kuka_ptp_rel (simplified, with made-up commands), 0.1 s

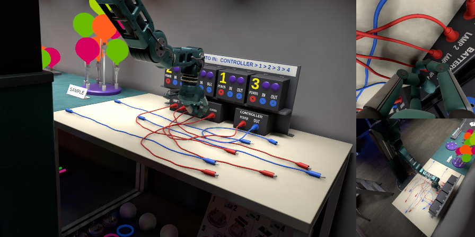R joints -1 40 48 0 -95 3, 653 10 28, 55 -2 -83, 83 -2 55, 15, tips 0 30 107, 8 5 148, -8 4 148. Torso joints 684. Base. Camera -372 -567 367, 80 52 -29, 56 -82 8

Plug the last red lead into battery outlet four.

PTP_REL {A1 0.01, A2 -1.81, A3 3.39, A4 0.00, A5 -1.56, A6 -0.01}
GRIP(24.3)
